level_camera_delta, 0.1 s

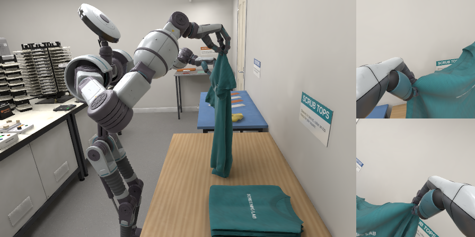R 198 91 1108, 54 82 19, 78 -57 26, 0, tips 21 49 154, 31 65 156, 4 59 153. L 210 270 1439, 32 79 -51, -93 38 0, 0, tips 19 -50 153, 30 -63 155, 4 -61 154. Base. Camera 763, -2 35 94, 100 7 0

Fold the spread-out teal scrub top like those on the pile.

R500500500500500500501t505537482i497472487m503491495 L507463521510504494501t508463483i498526488m503510494 B500500500
